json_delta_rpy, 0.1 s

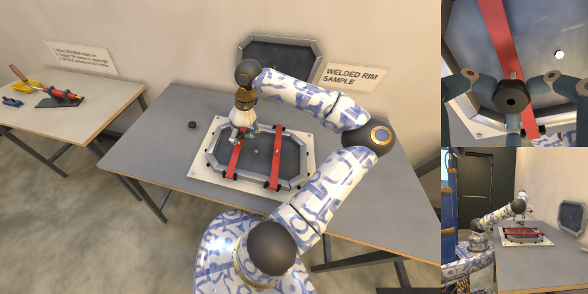R 427 -43 84, 0 1 -100, -97 -24 0, 35, tips 0 -29 133, 21 11 133, -21 10 133. Base. Camera 15 132 561, 62 -15 -77, -24 -97 0

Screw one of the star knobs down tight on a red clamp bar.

{"arm": {"position": {"x": 0.2, "y": 0.2, "z": -0.4}, "grip": 0.14}}
